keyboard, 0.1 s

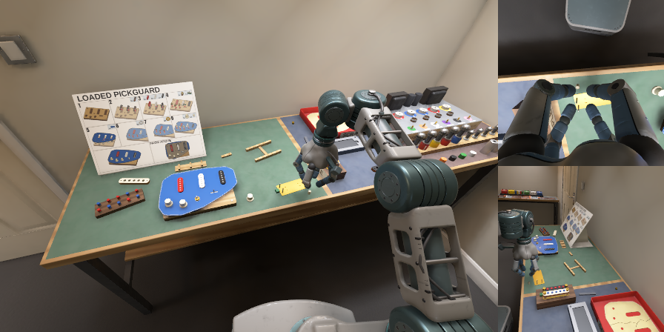R 209 531 487, 0 100 0, -82 0 57, 34, tips 0 -26 157, 27 0 157, 0 26 157, -26 0 157. Base. Head -3 44. Camera 613, 0 69 72, 100 0 0

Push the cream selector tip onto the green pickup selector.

> f13
